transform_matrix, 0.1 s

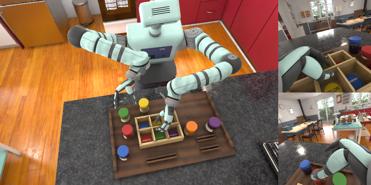R 551 -199 208, 82 6 -57, 7 -100 -1, 46, tips 13 -1 105, 13 80 106, 5 36 63. L 606 -64 83, 14 -58 -80, -99 -9 -11, 23, tips 14 -21 104, 18 -57 106, 5 -56 105. Base. Camera 928 -144 856, -56 1 -83, 10 99 -5
right matrix: 0.568 0.071 0.820 0.551 0.034 -0.997 0.063 -0.199 0.822 -0.008 -0.569 0.208; gripper: 0.046; thumb: 0.013 -0.001 0.105; index: 0.013 0.080 0.106; middle: 0.005 0.036 0.063
left matrix: 0.009 -0.989 0.144 0.606 -0.810 -0.092 -0.580 -0.064 0.587 -0.112 -0.802 0.083; gripper: 0.023; thumb: 0.014 -0.021 0.104; index: 0.018 -0.057 0.106; middle: 0.005 -0.056 0.105
base: 0.000 0.000 0.000

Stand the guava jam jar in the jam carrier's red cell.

right matrix: 0.592 0.041 0.805 0.583 0.021 -0.999 0.035 -0.205 0.806 -0.004 -0.592 0.170; gripper: 0.048; thumb: 0.013 -0.002 0.105
left matrix: -0.018 -0.996 0.087 0.599 -0.764 -0.042 -0.644 -0.041 0.645 -0.078 -0.760 0.118; gripper: 0.055; thumb: 0.013 -0.002 0.104; index: 0.018 -0.075 0.106; middle: 0.004 -0.075 0.106
